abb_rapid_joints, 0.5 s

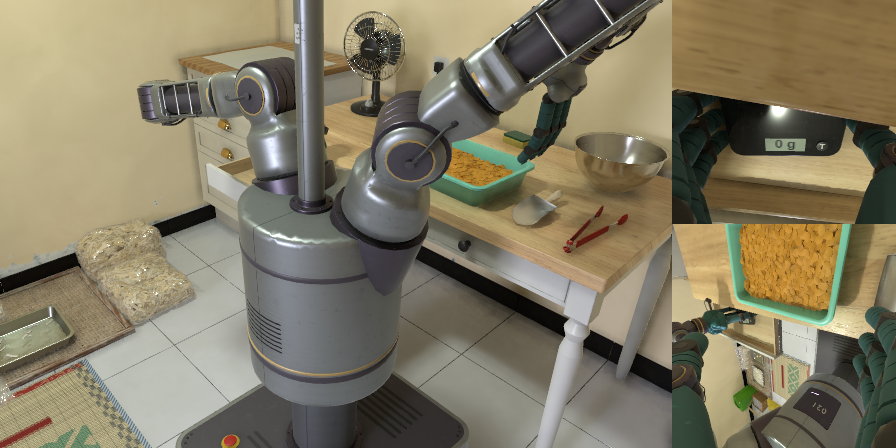R joints 51 29 61 116 -9 45 104, 581 -54 1049, 4 62 -78, -2 -78 -63, 202, tips 0 -120 231, 37 117 234, 0 117 234, -37 117 234. L joints 100 84 86 117 74 -90 -62, 421 572 675, -1 1 -100, 18 -98 -1, 164, tips 0 99 232, 37 -93 235, 0 -93 235, -37 -93 235. Torso joints 19. Camera -660 -755 1491, 59 64 -49, 74 -68 0
T_ROB_R: MoveAbsJ [50.6,28.8,61.1,115.9,-9.5,44.8,103.9], vmax, fine, tool0;
T_ROB_R: g_MoveTo 201.7;
T_ROB_R: Set_thumb [0.0,-119.9,231.4];
T_ROB_R: Set_index [36.8,116.6,234.5];
T_ROB_R: Set_middle [0.0,116.6,234.4];
T_ROB_R: Set_ring [-36.8,116.8,234.4];
T_ROB_L: MoveAbsJ [100.2,84.0,85.7,116.8,74.0,-89.8,-62.1], vmax, fine, tool0;
T_ROB_L: g_MoveTo 163.8;
T_ROB_L: Set_thumb [0.0,99.1,232.1];
T_ROB_L: Set_index [36.8,-93.2,234.6];
T_ROB_L: Set_middle [0.0,-92.9,234.8];
T_ROB_L: Set_ring [-36.8,-92.9,234.8];
Set_torso [19.1];

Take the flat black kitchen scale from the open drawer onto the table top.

T_ROB_R: MoveAbsJ [50.8,28.8,61.2,116.0,-9.4,44.8,103.8], vmax, fine, tool0;
T_ROB_R: Set_thumb [0.0,-120.0,231.3];
T_ROB_R: Set_index [36.9,117.3,234.3];
T_ROB_R: Set_middle [0.0,116.7,234.3];
T_ROB_R: Set_ring [-36.9,117.4,234.2];
T_ROB_L: MoveAbsJ [99.6,80.1,87.3,117.5,80.3,-95.1,-64.7], vmax, fine, tool0;
T_ROB_L: g_MoveTo 148.8;
T_ROB_L: Set_thumb [0.0,72.2,234.3];
T_ROB_L: Set_index [36.9,-77.9,236.4];
T_ROB_L: Set_middle [0.0,-78.5,235.9];
T_ROB_L: Set_ring [-36.9,-78.7,236.6];
